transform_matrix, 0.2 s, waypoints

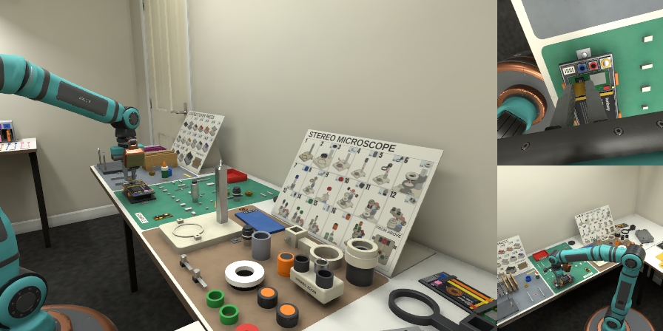R 511 -91 847, 0 1 -100, 73 -68 -1, 16. Base. Camera -507 -795 1182, 94 22 -24, 23 -97 0
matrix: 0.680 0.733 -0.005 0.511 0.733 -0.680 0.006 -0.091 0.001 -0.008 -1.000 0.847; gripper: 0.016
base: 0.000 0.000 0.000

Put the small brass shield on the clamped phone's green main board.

matrix: 0.677 0.736 -0.005 0.511 0.736 -0.677 0.006 -0.090 0.001 -0.008 -1.000 0.831; gripper: 0.008
